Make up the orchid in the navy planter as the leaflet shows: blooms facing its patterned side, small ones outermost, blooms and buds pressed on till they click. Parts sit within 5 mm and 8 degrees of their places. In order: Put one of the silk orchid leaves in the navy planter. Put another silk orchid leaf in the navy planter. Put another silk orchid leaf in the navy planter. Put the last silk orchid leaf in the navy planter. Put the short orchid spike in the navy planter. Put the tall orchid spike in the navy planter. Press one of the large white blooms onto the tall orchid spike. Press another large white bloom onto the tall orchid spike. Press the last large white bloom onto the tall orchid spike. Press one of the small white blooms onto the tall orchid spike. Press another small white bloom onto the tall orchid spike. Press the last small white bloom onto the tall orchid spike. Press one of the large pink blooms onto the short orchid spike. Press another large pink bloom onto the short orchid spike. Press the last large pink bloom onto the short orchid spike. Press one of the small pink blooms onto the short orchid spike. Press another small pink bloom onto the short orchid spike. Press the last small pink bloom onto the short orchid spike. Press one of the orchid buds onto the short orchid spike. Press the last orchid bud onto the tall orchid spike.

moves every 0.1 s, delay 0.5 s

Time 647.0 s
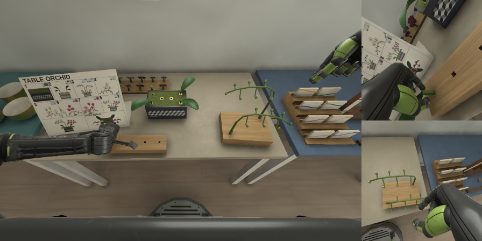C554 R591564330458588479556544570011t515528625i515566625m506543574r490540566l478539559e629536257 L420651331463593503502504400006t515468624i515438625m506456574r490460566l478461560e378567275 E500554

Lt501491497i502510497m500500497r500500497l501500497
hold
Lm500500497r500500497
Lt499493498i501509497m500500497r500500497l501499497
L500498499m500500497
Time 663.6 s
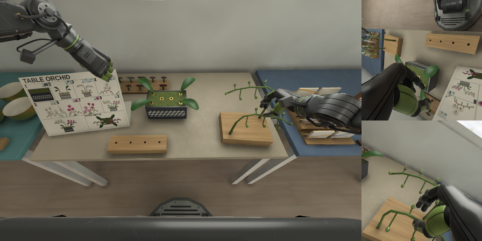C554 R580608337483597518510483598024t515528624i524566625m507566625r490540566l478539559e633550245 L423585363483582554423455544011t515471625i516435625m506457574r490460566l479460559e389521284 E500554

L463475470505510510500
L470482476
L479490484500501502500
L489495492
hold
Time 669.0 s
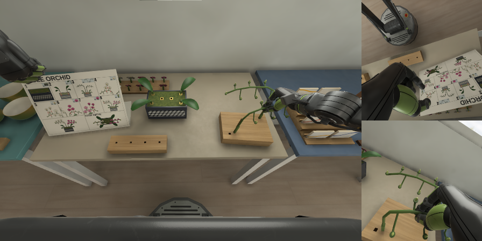C554 R582608340481597518510484598000t514541625i523549625m506548625r490541558l478541552e633550246 L393562339477564573470424557011t515471625i516435625m506456574r490460566l479460559e370529255 E500554

R498496500
R497492501
R494487502
R490482505
R485476509500501501500e496491516
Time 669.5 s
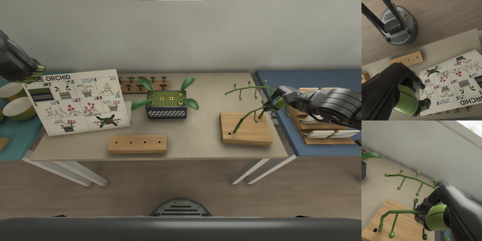C554 R582607340481597518510484598000t515540625i523548625m507548625r490543556l478542551e633550246 L393562339477564573470424557011t515471625i516435625m506456574r490460566l479460559e370529255 E500554

R481472511499501501500e494487522
R478470514499501500500 L500499499
R475471516498502500500
R472472517498502501500
R471474518498502501500
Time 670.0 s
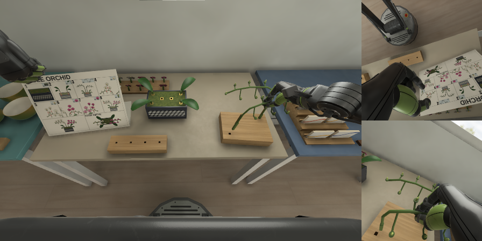C554 R579602342481597518510484598000t515540625i523548625m507548625r490543556l478542551e632549248 L393562339477564573470424557011t515471625i516435625m506456574r490460566l479460559e370529255 E500554

R470476519498502501500
R469478520499502501500
R468481520499502501500
R468483520498502501500e474484533
R467486521498502501500e471483532
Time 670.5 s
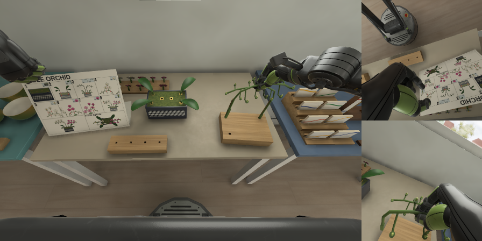C554 R567587350481597516513487598000t515540625i523548625m507548625r490543556l478542551e628542263 L393562339477564573470424557011t515471625i516435625m506456574r490460566l479460559e370529255 E500554

R466488522499502501500
R466492522499502501500
R466495522499502501500
R466498522499502501500
R466501522498502501500
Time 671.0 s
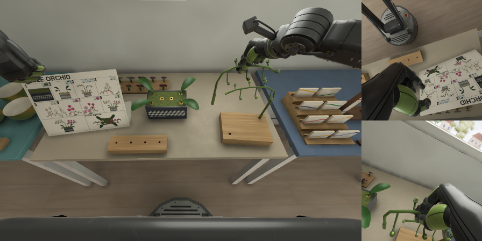C554 R550577361480597513517491598000t515540625i523548625m507548625r490543556l478542551e617533281 L393562339477564573470424557011t515471625i516435625m506456574r490460566l479460559e371529255 E500554

R467506522498503501500
R468509522499503501500
R469514521499502501500
R471517519499502502500
R475521516
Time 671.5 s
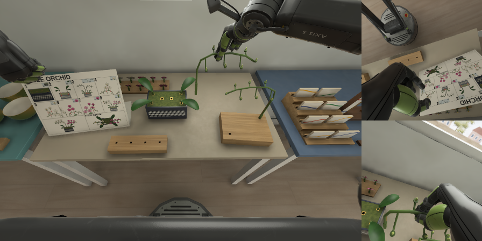C554 R532574373479597511521494598000t515540625i523548625m507548625r490543556l478542551e599529297 L393562339477564573470424557011t515471625i516435625m506456574r490460566l479460559e371529254 E500554

R479523514500501501500
R485522510
R491519506
R496513502t501512496i499497499m499495498
R500507500t501508498i500499500m499496499
